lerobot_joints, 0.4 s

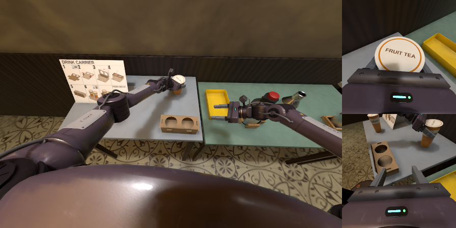R joints 54 65 -79 89 -30 35 -138, 523 -192 153, 22 84 -50, 97 -25 0, 70. L joints 62 7 -85 27 -9 9 -111, 793 33 100, 71 -49 -50, -57 -82 0, 85. Torso joints 831. Base. Camera 128 5 708, 53 7 -84, 13 -99 0
{"right_j1.pos": 54.3, "right_j2.pos": 65.1, "right_j3.pos": -79.5, "right_j4.pos": 89.2, "right_j5.pos": -30.2, "right_j6.pos": 35.0, "right_j7.pos": -138.2, "right_grip.pos": 64, "left_j1.pos": 61.8, "left_j2.pos": 7.0, "left_j3.pos": -85.5, "left_j4.pos": 27.1, "left_j5.pos": -8.6, "left_j6.pos": 8.8, "left_j7.pos": -110.7, "left_grip.pos": 77, "t1.pos": 831.5, "forward.pos": 0.0, "left.pos": 0.0, "turn_left.pos": 0.0}

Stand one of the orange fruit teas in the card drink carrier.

{"right_j1.pos": 54.2, "right_j2.pos": 65.3, "right_j3.pos": -79.5, "right_j4.pos": 89.3, "right_j5.pos": -30.1, "right_j6.pos": 35.1, "right_j7.pos": -138.2, "right_grip.pos": 64, "left_j1.pos": 62.1, "left_j2.pos": 23.3, "left_j3.pos": -83.7, "left_j4.pos": 60.6, "left_j5.pos": -11.1, "left_j6.pos": -8.0, "left_j7.pos": -107.9, "left_grip.pos": 74, "t1.pos": 831.8, "forward.pos": 0.1, "left.pos": 0.1, "turn_left.pos": 0.0}
